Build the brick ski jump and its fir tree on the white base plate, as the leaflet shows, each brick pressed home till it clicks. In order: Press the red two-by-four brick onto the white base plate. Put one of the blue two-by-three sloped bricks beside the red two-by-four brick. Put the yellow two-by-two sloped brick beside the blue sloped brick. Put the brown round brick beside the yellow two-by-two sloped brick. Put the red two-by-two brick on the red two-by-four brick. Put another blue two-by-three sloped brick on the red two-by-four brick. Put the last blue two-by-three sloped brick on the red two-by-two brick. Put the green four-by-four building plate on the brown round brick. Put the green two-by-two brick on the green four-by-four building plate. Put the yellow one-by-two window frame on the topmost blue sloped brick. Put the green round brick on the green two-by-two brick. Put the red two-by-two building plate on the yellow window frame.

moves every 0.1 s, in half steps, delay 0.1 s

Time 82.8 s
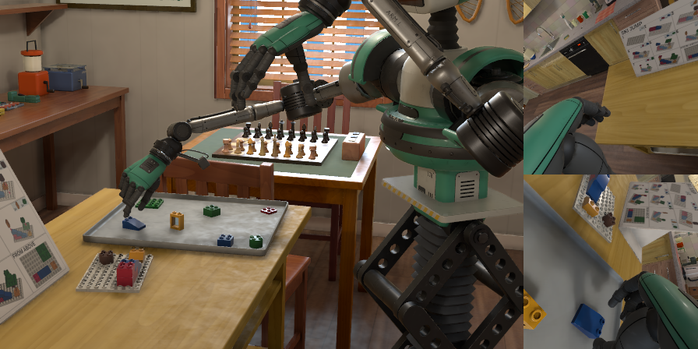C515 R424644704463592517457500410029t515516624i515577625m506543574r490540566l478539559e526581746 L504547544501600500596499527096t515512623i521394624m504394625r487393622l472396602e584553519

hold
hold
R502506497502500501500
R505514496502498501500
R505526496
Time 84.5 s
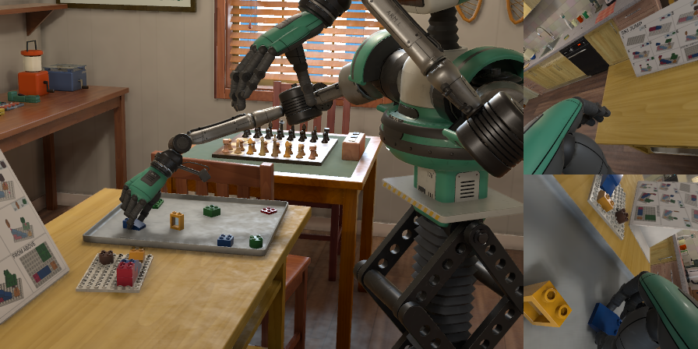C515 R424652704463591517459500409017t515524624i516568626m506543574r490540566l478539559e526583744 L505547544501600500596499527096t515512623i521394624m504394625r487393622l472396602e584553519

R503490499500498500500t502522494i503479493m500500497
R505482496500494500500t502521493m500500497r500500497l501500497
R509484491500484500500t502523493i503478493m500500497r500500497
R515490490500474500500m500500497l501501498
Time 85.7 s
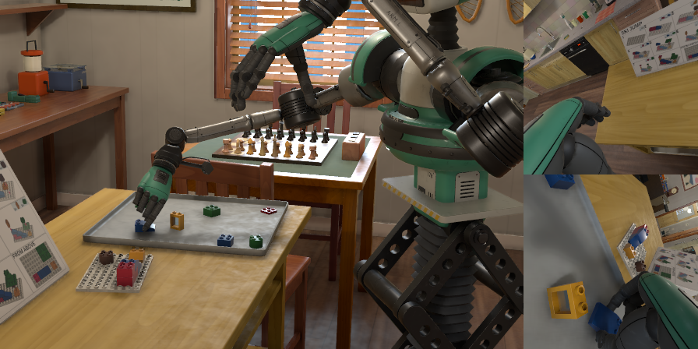C515 R432651696459591495511500401014t515526624i516567625m506544564r490541557l479540552e525585741 L505547544501600500596499527096t515512623i521394624m504394625r487393622l472396602e584553519

R517504486501466498500m500501499r500501499l500501499
R514504487501470498500
R510504490500478500500
R508502493500486500500
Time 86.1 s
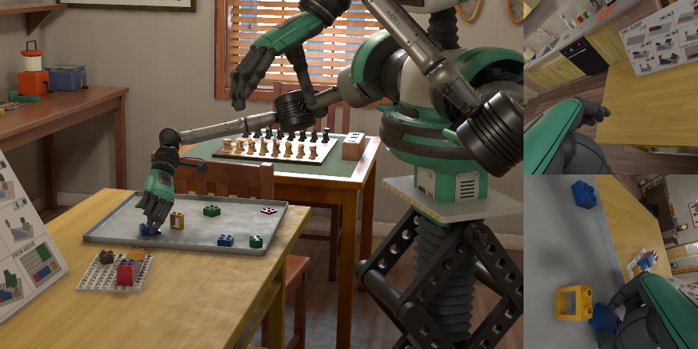C515 R436652693461591486533500406015t515526624i516567625m506545562r490542556l478541551e522586737 L504547544501600500596499527096t515512623i521394624m504394625r487393622l472396602e584553519

hold
R503500499501498498500
hold
R500500500
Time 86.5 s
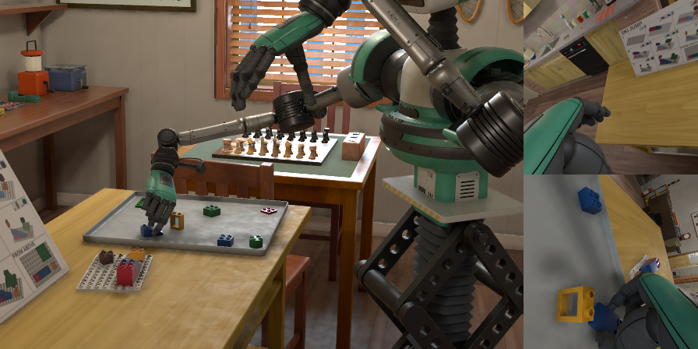C515 R437652693462591485538500407015t515526624i516567625m506545562r490542556l478541551e521587736 L505547544501600500596499527096t515512623i521394624m504394625r487393622l472396602e584553519

Rt502517496i502483495
Rt500506499i500494499
Rt500499500i500501500
Rt500499500
Rt500499500i501502500
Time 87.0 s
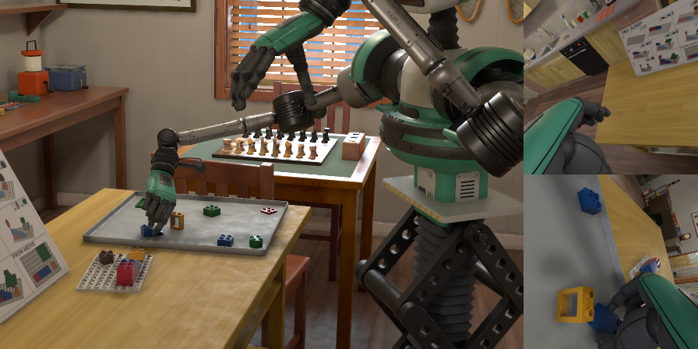C515 R437652693463591485538500407017t515524624i515568626m506545562r490542556l478541551e521587736 L505547544501600500596499527096t515512623i521394624m504394625r487393622l472396602e584553519

Rt500498500i500502500
Rt500495500i500506500m500499502r500499502l500499501
Rt500495500m500499505r500497503l501498503
Rm500500506r500499505l501499505
Rt500499500m500500506r500499504l500499503
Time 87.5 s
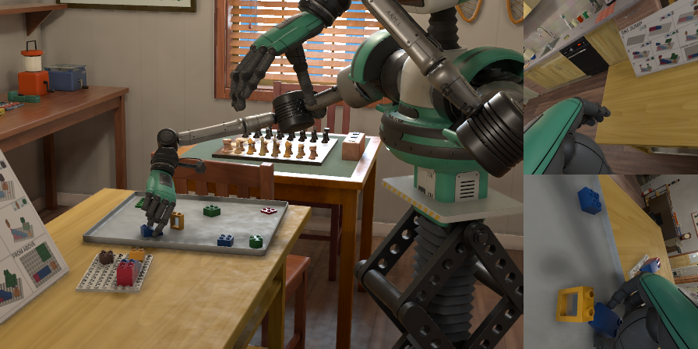C515 R436652693463591485537500407025t515519624i516575626m506544566r490540558l479540553e521587736 L505547544501600500596499527096t515512623i521394624m504394625r487393622l472396602e584553519

Rm500500506l500500502
Rm500499505r499501504l500500502
Ri499500500
Rr500501503l500500502
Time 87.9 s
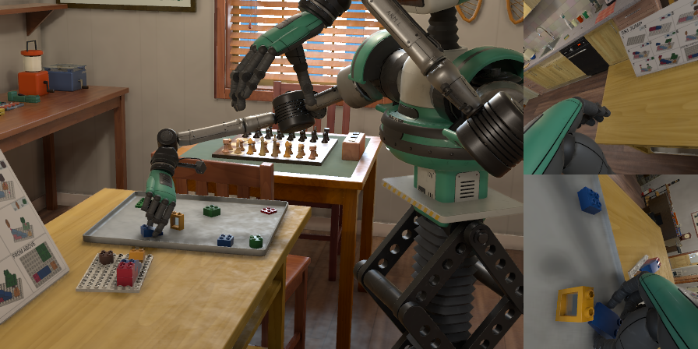C515 R436652693463591485537500407025t515519624i516575626m506544573r490541563l478539556e521587736 L504547544501600500596499527096t515512623i521394624m504394625r487393622l472396602e584553519

Rr500500502
Rl500500502
Rr500499501
Rl501500501
hold
R500498500t500498500i500501500
R500488500500502500500
R500476500500506500500i500501500
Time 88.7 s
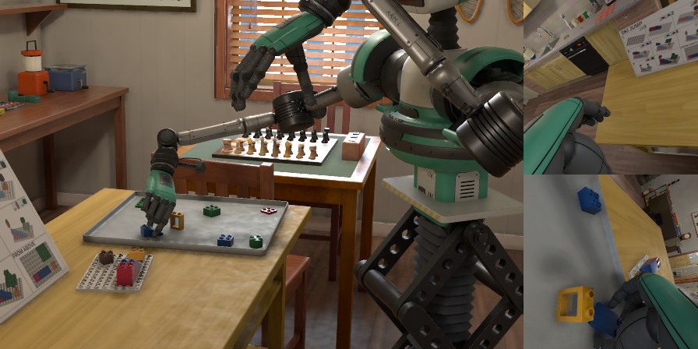C515 R436652693463592485537500407026t515519624i515576626m506543574r490540566l479539559e521587736 L505547544501600500596499527096t515512623i521394624m504394625r487393622l472396602e584553519

R500472500498518499500e512484527
R501474498497528496500
R501478498497534496500
R499486497497538496500
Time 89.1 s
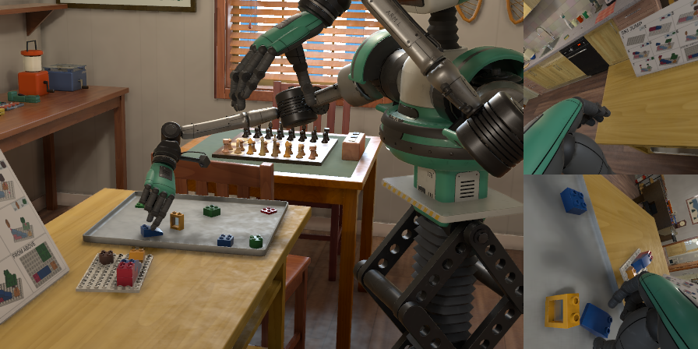C515 R436647693462592489526499403028t515517624i515576626m506543574r490540566l479539559e523584741 L504547544501600500596499527096t515512623i521394624m504394625r487393622l472396602e584553519

R498492499497538494500
R499496497497538494500
R501498498497538496500
R499496497497538496500
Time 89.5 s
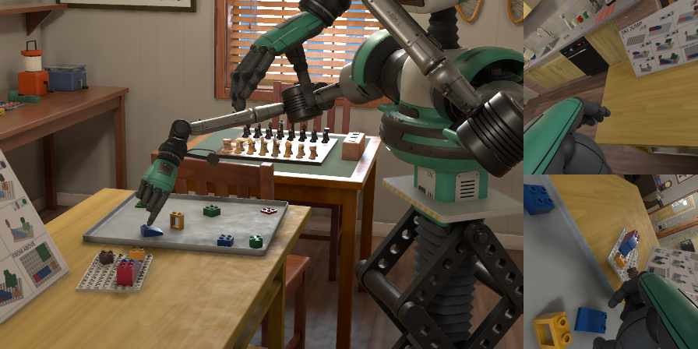C515 R436645693464593498498497400028t515517624i515576626m506543574r490540566l479539559e527582746 L505547544501600500596499527096t515512623i521394624m504394625r487393622l472396602e584553519

R500496500497538496500
R499496497496538495500
R498496499496538495500
R498498499496536495500
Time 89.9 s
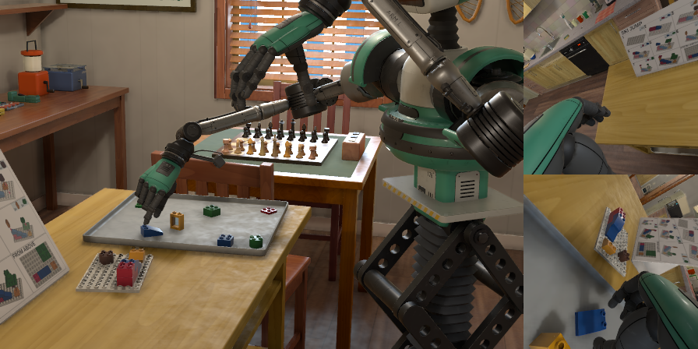C515 R436644692468595506470496405028t515517624i515576626m506543574r490540566l479539559e530580749 L505547544501600500596499527096t515512623i521394624m504394625r487393622l472396602e584553519

R498496499497538496500
R499496497497538496500
R499496497496538495500
R500498500496538495500
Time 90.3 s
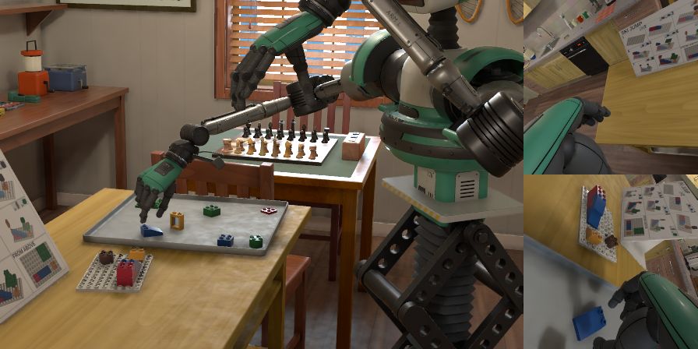C515 R436644692473596512445495416028t515517624i515576626m506543574r490540566l479539559e530578750 L504547544501600500596499527096t515512623i521394624m504394625r487393622l472396602e584553519

R500498500495538497500
R498496499495538497500
R499498497496538495500
R498498499497540496500e493506492
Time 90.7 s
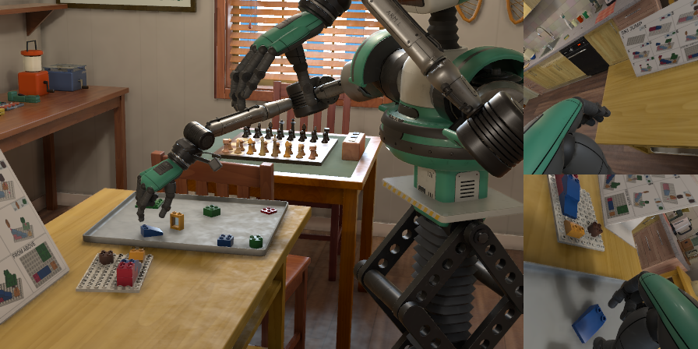C515 R436644692480597515424495435028t515517624i515576626m506543574r490540566l479539559e530579750 L505547544501600500596499527096t515512623i521394624m504394625r487393622l472396602e584553519

R500498500497540498500
R498496499497538498500
R500498500495538497500
R500498500495538497500
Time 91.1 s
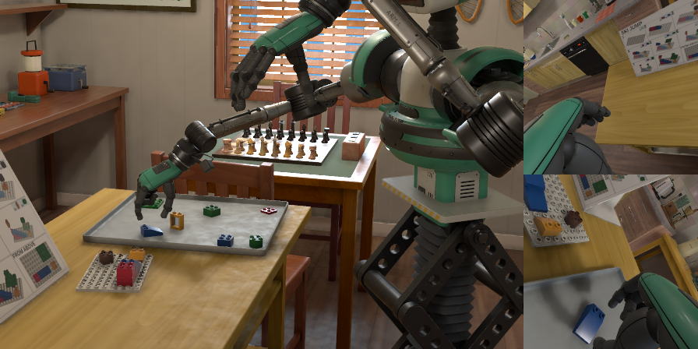C515 R436643692487598518409495459028t515517624i515576626m506543574r490540566l479539559e529581748 L505547544501600500596499527096t515512623i521394624m504394625r487393622l472396602e584553519

R500498500496538500500
R498496499496538500500
R498498499497538498500
R499498502496538500500
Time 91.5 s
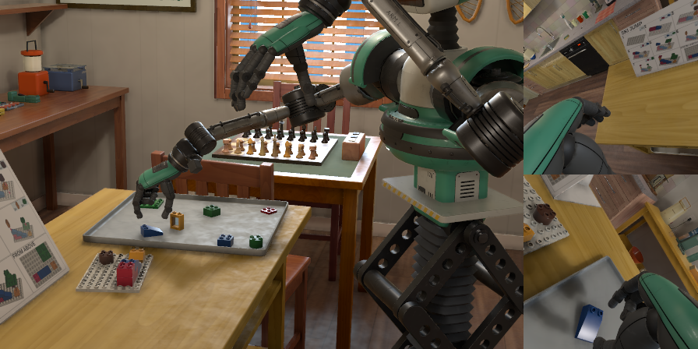C515 R436643692493598517401495486028t515517624i515576626m506543574r490540566l479539559e527585744 L505547544501600500596499527096t515512623i521394624m504394625r487393622l472396602e584553519

R500498500496538500500
R500498500496538500500
R500496500496536500500
R500498500495536502500
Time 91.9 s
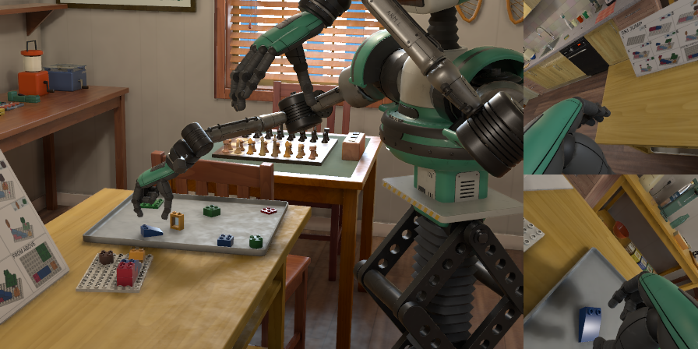C515 R436642692498599514402496518028t515517624i515576626m506543574r490540566l479539559e525589739 L505547544501600500596499527096t515512623i521394624m504394625r487393622l472396602e584553519

R500498500495538502500
R499498502495538502500
R500498500496538503500e486504476
R500498500496538503500
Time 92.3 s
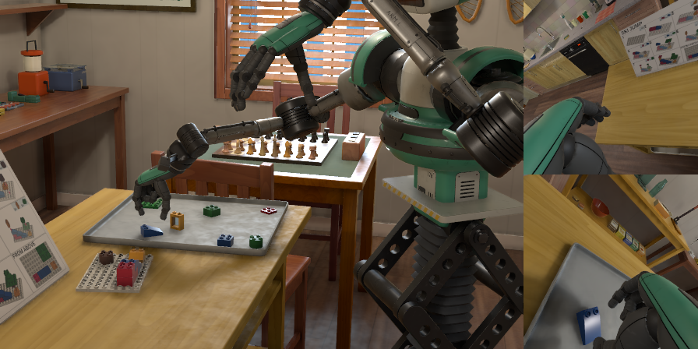C515 R436642693500599510409496542028t515517624i515576626m506543574r490540566l479539559e523591735 L505547544501600500596499527096t515512623i521394624m504394625r487393622l472396602e584553519

R500496500495538502500
R502498501495538502500
R502498501496536503500
R499498502496536503500
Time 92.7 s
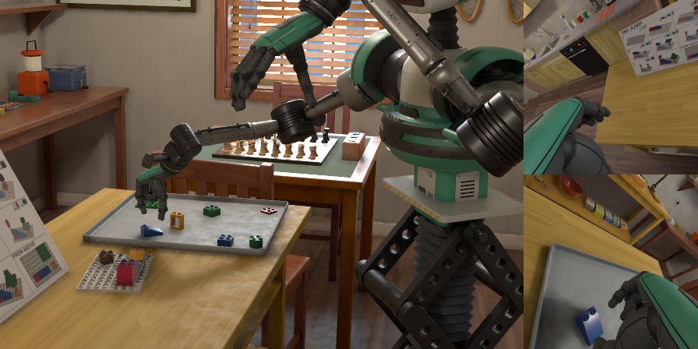C515 R436641693501600506425497566028t515517624i515576626m506543574r490540566l479539559e520592729 L505547544501600500596499527096t515512623i521394624m504394625r487393622l472396602e584553519

R499498502495538502500
R500498500495538502500
R502504501495536502500
R502508501497534501500
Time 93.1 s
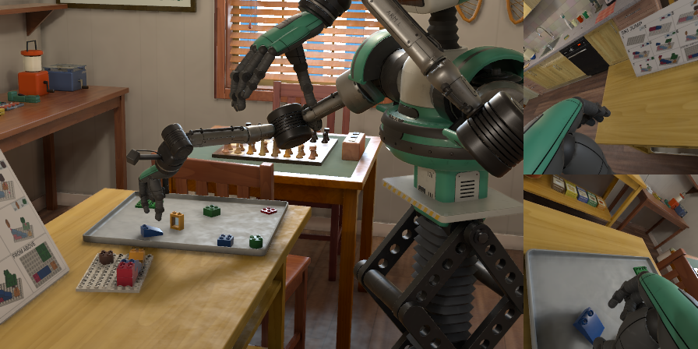C515 R436641693501600502445498584028t515517624i515576626m506543574r490540566l479539559e518594723 L505547544501600500596499527096t515512623i521394624m504394625r487393622l472396602e584553519

R502514501497524501500
R500516500499514502500
R500512500
hold
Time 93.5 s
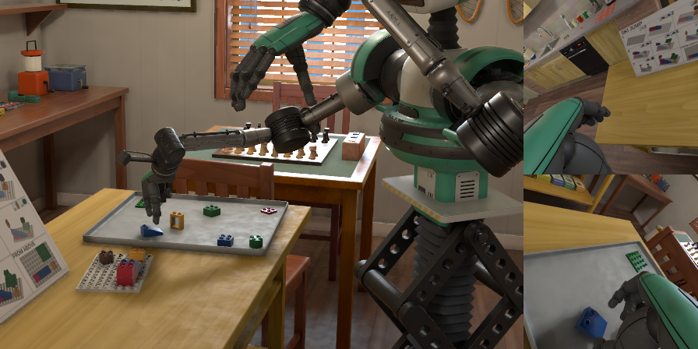C515 R436644693500600500462500592028t515517624i515576626m506543574r490540566l479539559e517595718 L504547544501600500596499527096t515512623i521394624m504394625r487393622l472396602e584553519

hold
R497504498
R495510497498498499500
R495520497
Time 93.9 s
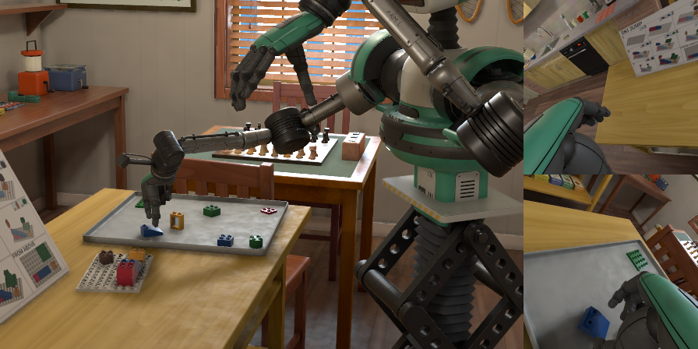C515 R435645692500600500462500593028t515517624i515576626m506543574r490540566l479539559e516595717 L505547544501600500596499527096t515512623i521394624m504394625r487393622l472396602e584553519

R497528498t500503500i500496500
R499526497t500505500i500494500
R500518500t500505500i500494500
Rt500504500i500494500
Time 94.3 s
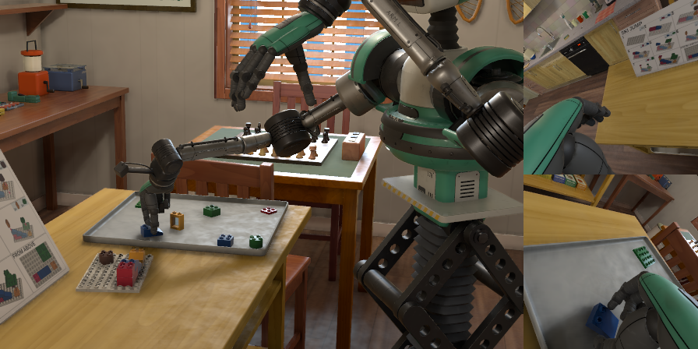C515 R435650692500600499462501592021t515521624i515571626m506543574r490540566l479539559e517596715 L504547544501600500596499527096t515512623i521394624m504394625r487393622l472396602e584553519

R502502501t500504500i500494500
Rt500504500i500494500
Rt500501500i500498500
Rt500507498i501490497r500500499
Rt501516496i503482494m500500497r500500497l500500497
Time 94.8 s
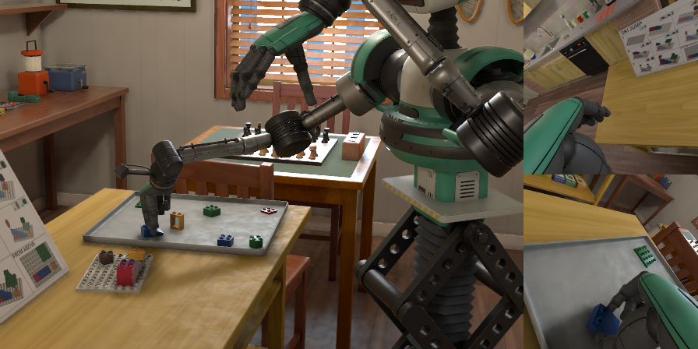C515 R435651692500600500462500592017t515524625i515568626m506543574r490540566l479539559e517596715 L505547544501600500596499527096t515512623i521394624m504394625r487393622l472396602e584553519

Rt502523493i504477492
Rm500500497r500500497l501500497
R500498500t502524493m500500497r500500497l501501498
R501488498t502523493m500500497r500500497l501501498
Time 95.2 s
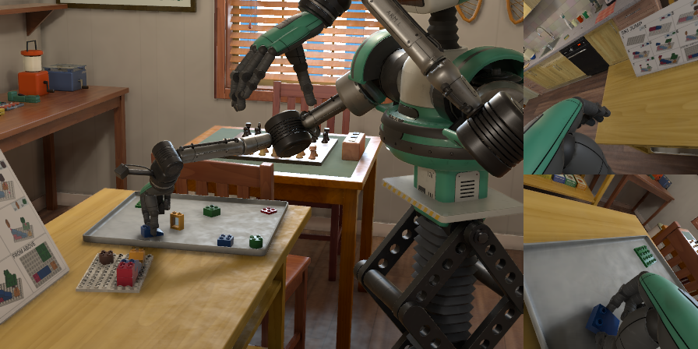C515 R435651692500600500462500592015t515525624i517565625m506544571r490540563l479540556e517597715 L505547544501600500596499527096t515512623i521394624m504394625r487393622l472396602e584553519

R499478493500496500500m500500497r500500497l500500498
R497468473500488500500t503523493m500500497r500500497l500500498
R496462450500478500500e490488494
R498468430500470500500m500500497r500501498l500501498e489490487
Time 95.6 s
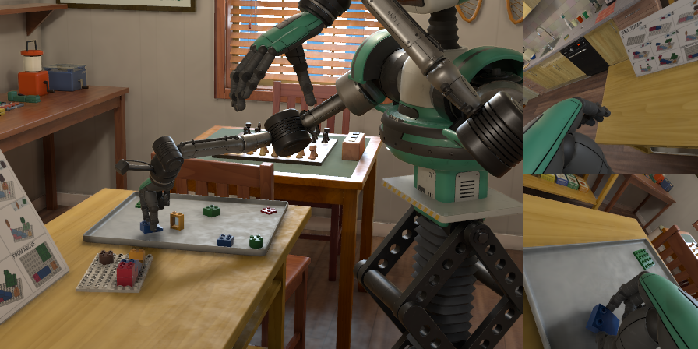C515 R435647690500600500458500591015t515525624i517566625m506544567r490540559l479540554e516596715 L504547544501600500596499527096t515512623i521394624m504394625r487393622l472396602e584553519

R498480421500466500500e489494478
R496486416498464499500e489496474
R496488416498464499500t504522493m500501499r500501499l500501499
R495488417500464500500
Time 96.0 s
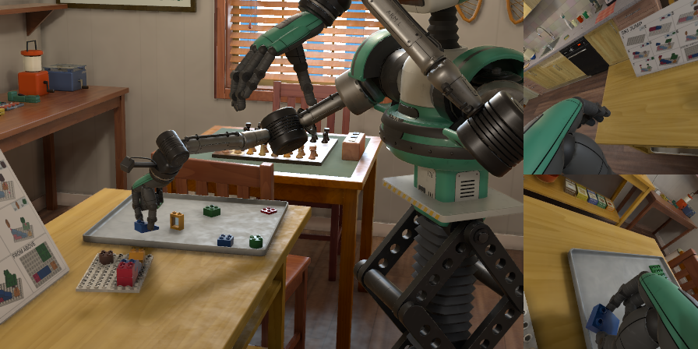C515 R434642673501600500438501578015t515525624i517566625m506544564r490541558l478541552e514594711 L505547544501600500596499527096t515512623i521394624m504394625r487393622l472396602e584553519

R494488419500462500500
R496486420498462499500m500501499r499501499
R496486420498464499500
R497488418500464500500
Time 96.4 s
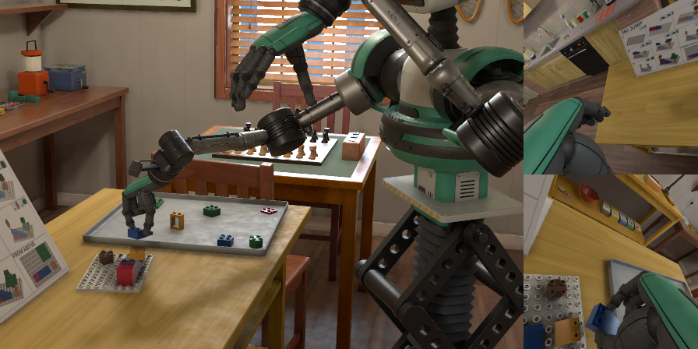C515 R433639656501600500419501558015t516525624i517566625m506545563r490542557l478542551e512593705 L504547544501600500596499527096t515512623i521394624m504394625r487393622l472396602e584553519

R495486417500462500500
R497486418498464499500
R497486418498464499500e490482465
R495488417499464502500
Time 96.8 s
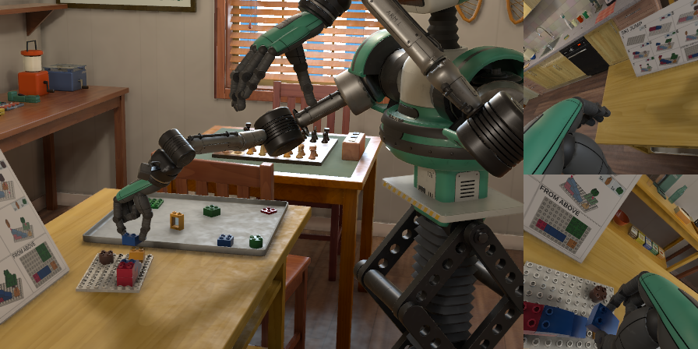C515 R433636639502600500406502535015t516525624i517566625m506545562r490542556l478542551e510591696 L504547544501600500596499527096t515512623i521394624m504394625r487393622l472396602e584553519

R494488419499464502500
R498494430498470499500
R498500446498476499500
R500510468499486502500
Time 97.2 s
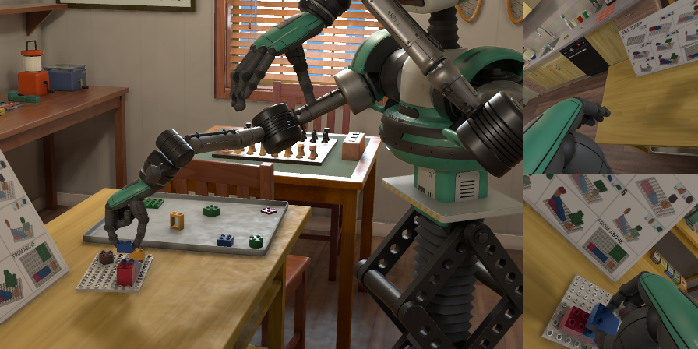C515 R432634622502600501401502510015t516525624i517566625m506545562r490542556l478542551e509588687 L505547544501600500596499527096t515512623i521394624m504394625r487393622l472396602e584553519

R500516484499494502500
hold
R500504500
hold
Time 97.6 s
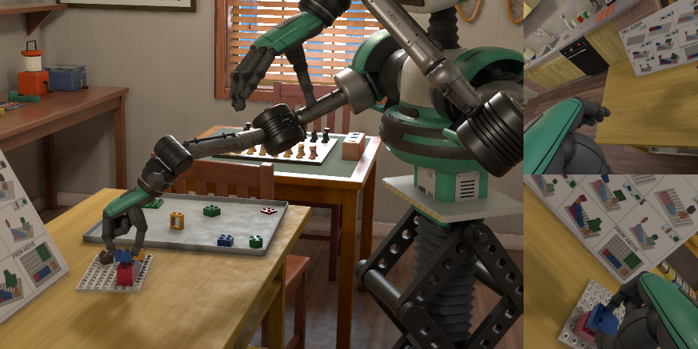C515 R432637617502600500400502503015t516525624i517566625m506545562r490542556l478542551e510587684 L504547544501600500596499527096t515512623i521394624m504394625r487393622l472396602e584553519

hold
R502502501501498503500
R503506504
R503510504501498503500
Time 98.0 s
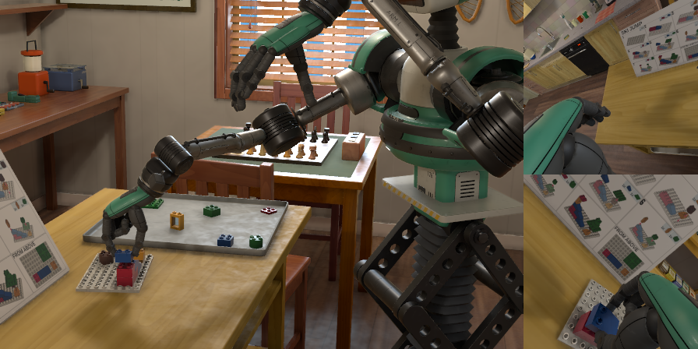C515 R432637617501600500400501503015t516525624i517566625m506545562r490542556l478542551e510588684 L505547544501600500596499527096t515512623i521394624m504394625r487393622l472396602e584553519

R503510504502498501500
R502510501
R500508500
R500504500
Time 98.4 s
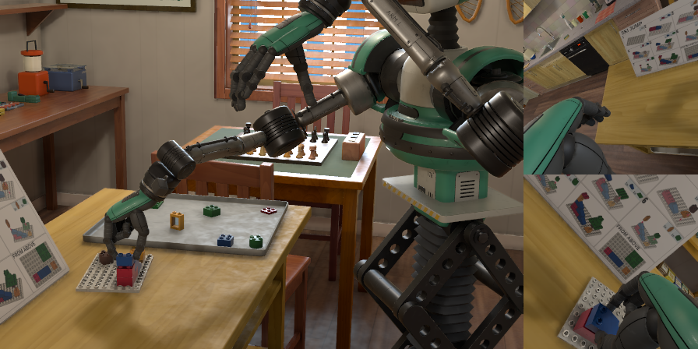C515 R432639618500600501400500501015t516525624i517566625m506545562r490542556l478542551e510589685 L505547544501600500596499527096t515512623i521394624m504394625r487393622l472396602e584553519

hold
hold
R500506500t503530489i504470487r500501500
R500512500t503532488i504469486
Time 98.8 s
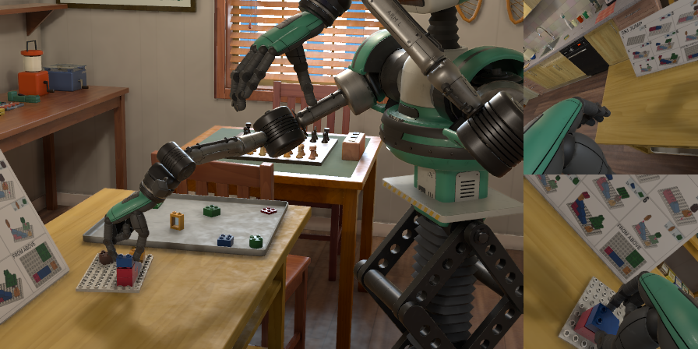C515 R432640618500600501400500501015t517525624i516566625m506545562r490542556l478542551e510589685 L505547544501600500596499527096t515512623i521394624m504394625r487393622l472396602e584553519

R501518503t504533488i505469486
R501522503
R501528503
R501530503
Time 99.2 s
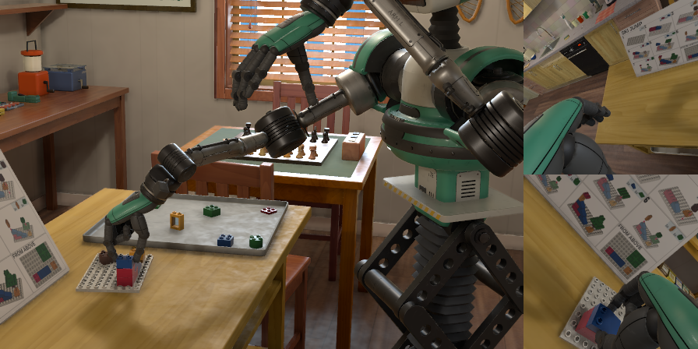C515 R432641617499600501400499501015t516525624i515565625m506545562r490543556l478542551e510589684 L505546544501600500596499527096t515512623i521394624m504394625r487393622l472396602e584553519

R501526503t503532488i506468486
hold
R501526503503500499500
hold
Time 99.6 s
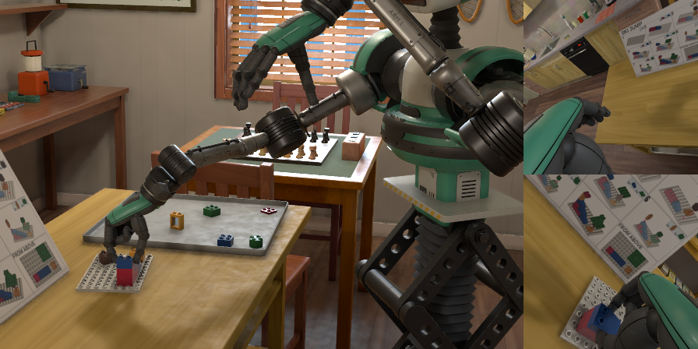C515 R432641617499600501400499501015t515525624i515565625m506545562r490543556l478542551e511589684 L505546544501600500596499527096t515512623i521394624m504394625r487393622l472396602e584553519

R501526503501500498500
Rt502525492i504475491
R501520503t500509498i501491498
R501514503t500499500i500501500
R501508503t500499500i500501500
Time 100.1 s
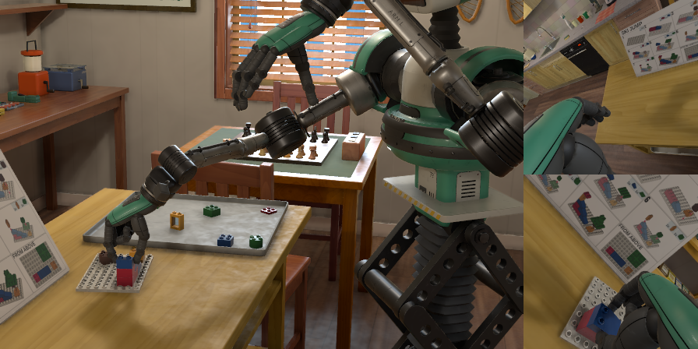C515 R432641617499600501400499501016t515525624i515566625m506545562r490543556l478542551e511590684 L505547544501600500596499527096t515512623i521394624m504394625r487393622l472396602e584553519

R501498503t500498500i500501500
R501490503t500498500i500501500
R502490501t500495500i500506500m500499502r500499501l500499501
R500486500i500507500m500499505r500498504l500500503
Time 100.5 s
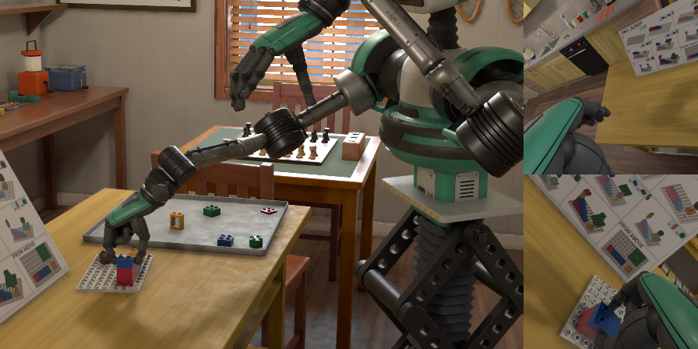C515 R432641618500600501400500501020t515522624i515569625m506545562r490543556l478542551e511590685 L504547544501600500596499527096t515512623i521394624m504394625r487393622l472396602e584553519

R498482499t500498500i500505500m500500506r500499504l500499504
R498470499m500500506l501497504
R500462500m500500506r500499505l501498505
R502466501m500499505r500499505e492486507
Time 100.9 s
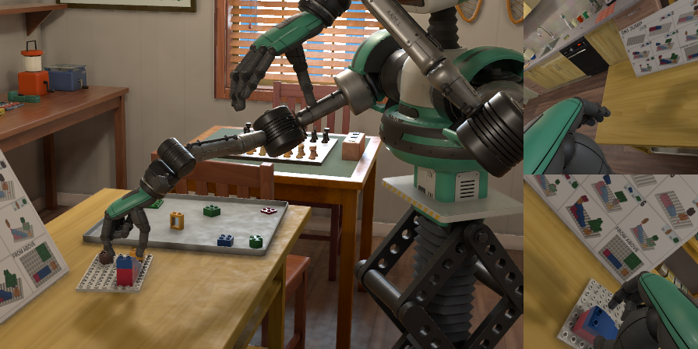C515 R432637618500600501400500501026t515519624i515575625m506544570r490541561l478539556e510589685 L504547544501600500596499527096t515512623i521394624m504394625r487393622l472396602e584553519

R502478501m500500502
R500490500m500500501r500500502l500500501
Rm500500501
hold
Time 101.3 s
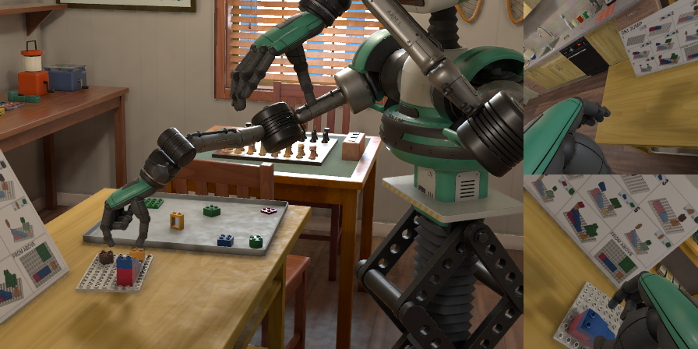C515 R432633618500600502400500501026t515519624i515575625m506544573r490540566l478539559e509587686 L505547544501600500596499527096t515512623i521394624m504394625r487393622l472396602e584553519

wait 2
Rt500497501i500505501
Rt500487502i500515501
Rt500478501i500522500
Rt500475498i501521498
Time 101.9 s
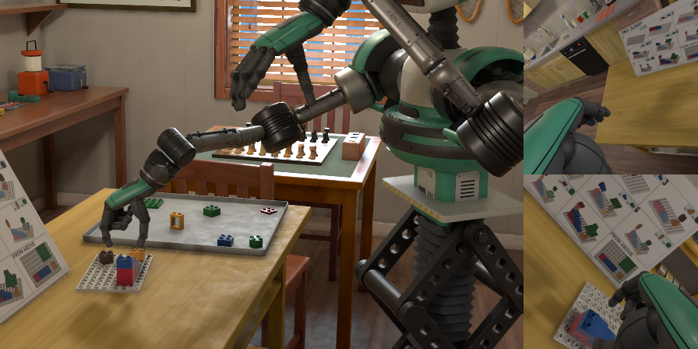C515 R432633618500600502400500501034t515514625i515582626m506544574r490540566l478539559e509587686 L505547544501600500596499527096t515512623i521394624m504394625r487393622l472396602e584553519

Rt500482497i501515497
hold
hold
hold
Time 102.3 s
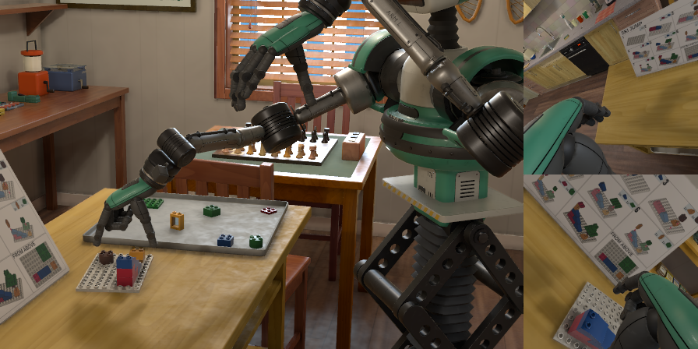C515 R432633618500600502400500501072t515488623i515605624m506544574r490540566l478539559e509587686 L505547544501600500596499527096t515512623i521394624m504394625r487393622l472396602e584553519

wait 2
R501492507t500507502i500493502
R499486518t500510502i500489502
R499492543500502500500t500508501
R499502568t500504500i500495500
